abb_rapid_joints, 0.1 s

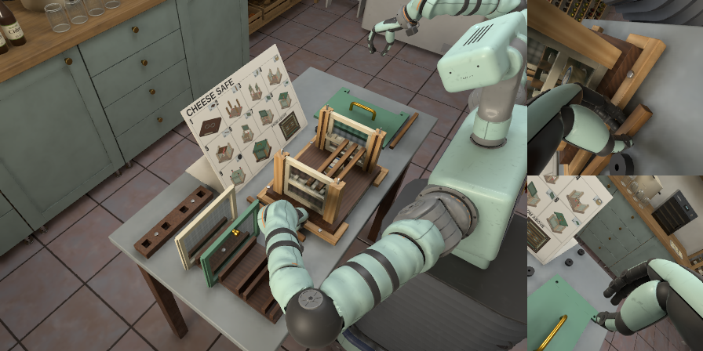R joints 124 104 -84 128 116 -88 80, 457 -290 277, 1 0 -100, 100 0 1, 18, tips 12 24 104, 20 55 106, 6 55 106. L joints 46 95 -52 128 125 -47 -55, 385 251 18, 17 -1 -98, 7 100 0, 14, tips 12 -26 105, 20 -52 106, 6 -53 105. Torso joints 166. Base. Camera 99 760 917, 40 -52 -76, -80 -60 0
T_ROB_R: MoveAbsJ [124.4,103.8,-84.0,128.1,116.5,-88.5,79.7], vmax, fine, tool0;
T_ROB_R: g_MoveTo 18.4;
T_ROB_R: Set_thumb [12.4,23.6,104.3];
T_ROB_R: Set_index [20.3,54.6,105.7];
T_ROB_R: Set_middle [5.8,54.6,105.7];
T_ROB_L: MoveAbsJ [46.2,95.4,-52.0,127.9,125.5,-46.9,-55.4], vmax, fine, tool0;
T_ROB_L: g_MoveTo 14.0;
T_ROB_L: Set_thumb [12.5,-25.9,105.1];
T_ROB_L: Set_index [20.2,-52.0,106.1];
T_ROB_L: Set_middle [5.7,-52.9,105.5];
Set_torso [165.8];
Set_base [0.0,0.0,0.0];

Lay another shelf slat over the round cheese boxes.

T_ROB_R: Set_thumb [12.4,23.7,104.3];
T_ROB_R: Set_index [20.2,54.7,105.7];
T_ROB_R: Set_middle [5.8,54.0,105.7];
T_ROB_L: MoveAbsJ [45.9,95.1,-52.1,127.8,125.3,-46.9,-55.8], vmax, fine, tool0;
T_ROB_L: g_MoveTo 0.0;
T_ROB_L: Set_thumb [12.4,-30.1,104.5];
T_ROB_L: Set_index [20.1,-46.6,105.6];
T_ROB_L: Set_middle [5.7,-47.1,105.0];
